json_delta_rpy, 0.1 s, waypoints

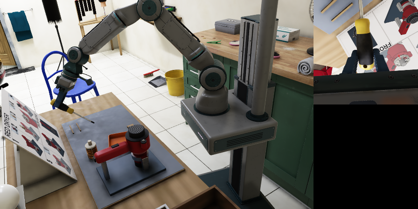R 723 -104 165, 56 14 -82, 16 95 28, 33. Base. Camera 514 949 647, -18 -86 -48, -96 25 -9

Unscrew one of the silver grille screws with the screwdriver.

{"arm": {"position": {"x": 6.0, "y": 13.6, "z": 15.2}, "rotation": {"roll": -4.3, "pitch": -10.3, "yaw": 18.7}, "grip": 0.21}, "base": {"forward": 0.2, "left": 0.0, "turn_left": 0.0}}
